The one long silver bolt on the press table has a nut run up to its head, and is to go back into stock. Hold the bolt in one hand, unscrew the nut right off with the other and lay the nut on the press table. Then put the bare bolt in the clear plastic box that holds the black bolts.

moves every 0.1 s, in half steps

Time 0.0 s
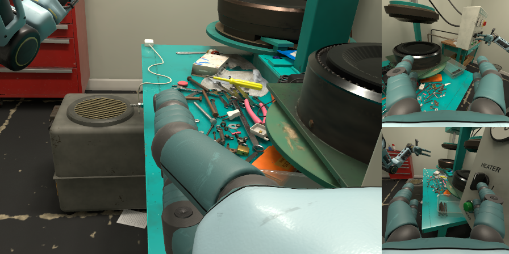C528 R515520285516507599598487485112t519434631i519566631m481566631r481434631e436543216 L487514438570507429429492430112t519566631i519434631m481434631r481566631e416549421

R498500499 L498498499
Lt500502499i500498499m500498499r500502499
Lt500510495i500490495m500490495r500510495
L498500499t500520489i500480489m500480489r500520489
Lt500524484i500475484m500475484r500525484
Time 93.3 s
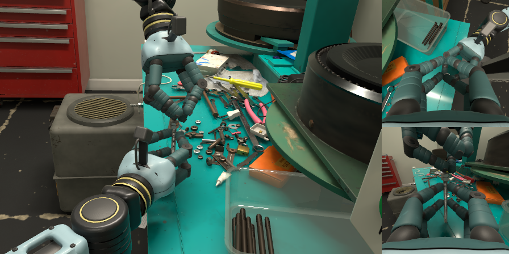C528 R498579381534500594594500466004t519491632i519510631m481510631r481490631e431574270 L500563380526575439407501462002t519509629i519491629m481490630r481503624e422501449

Lt500497498i500505498m500507497r500502501
Lt500495498i500507497m500509496r500500501
Lt500495498i500508496m500510495r500499500
Lt500497499i500504498m500507496r500500501
Lt500503502i500496502m500499501r500508505
Lm500498501
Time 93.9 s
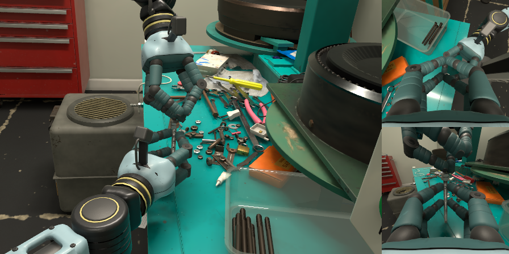C528 R498579381534500594594500466004t519491632i519510631m481510631r481490631e431574270 L500563380526575439407501462000t519507628i519494628m481492629r481503623e422501449

hold
Lt500498499i500503499m500506498r500502502
Lt500496498i500506497m500508496r500501501
Lt500495498i500507497m500509496r500500501
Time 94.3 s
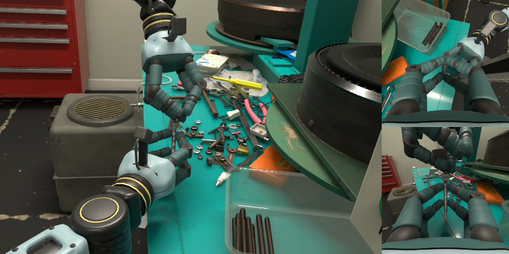C528 R498579381534500594594500466004t519491632i519510631m481510631r481490631e431574270 L500563380526575439407501462000t519507629i519494628m481492630r481503624e422501449

Lt500496498i500506497m500509496r500499500
Lt500500499i500501499m500504498r500503502
Lt500503501i500496501m500499501r500508504
hold
Lt500499500i500501499m500504498r500504502
Lt500497499i500504499m500506497r500502502
Lt500496498i500506498m500508496r500500501
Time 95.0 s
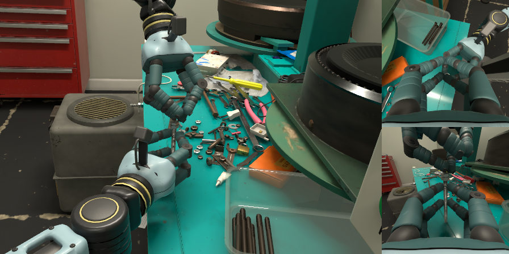C528 R498579381534500594594500466004t519491632i519510631m481510631r481490631e431574270 L500563380526575439407501462000t519508629i519493628m481491630r481503624e422501449

Lt500497499i500505498m500508496r500500501
Lt500496498i500506497m500509495r500499500
Lt500503502i500496502m500499501r500508505
Lt500503501m500498501
hold
Lt500498499i500503499m500505498r500503502
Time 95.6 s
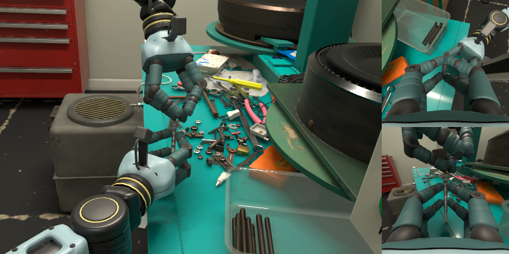C528 R497579381534500594594500466004t519491632i519510631m481510631r481490631e431574270 L500563380526575439407501462002t519509630i519491630m481490630r481503624e422501449

Lt500496498i500505497m500507496r500501501
Lt500496498i500506497m500508496r500500501
Lt500497498i500506497m500508496r500499500
Lt500499500i500502499m500505498r500502502
Lt500503502i500496502m500499501r500508505
hold
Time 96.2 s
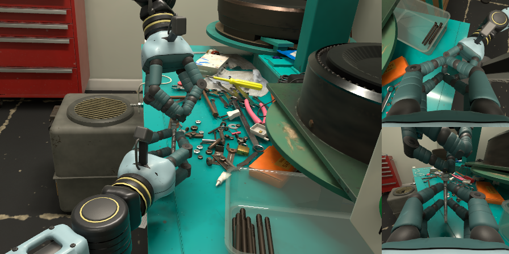C528 R498579381534500594594500466004t519491632i519510631m481510631r481490631e431574270 L500563380526575439407501462000t519508629i519493628m481491630r481503624e422501449

L498502496m500499501
L498496496t500503501i500496501m500496501r500511505
L498490496t500506501i500494501m500490501r500517505
L495488496t500507501i500493501m500488501r500519505
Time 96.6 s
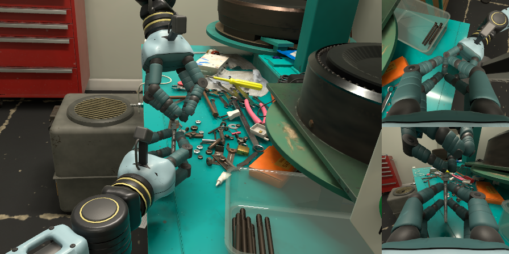C528 R498579381534500594594500466004t519491632i519510631m481510631r481490631e431574270 L500562380525575439407501462007t519512631i519488630m481487631r481508627e421501449

L492492497t500506500m500492500r500515504
L492494497t500503500r500506502
Lm500500499r500501501
Lm500501500r500498500
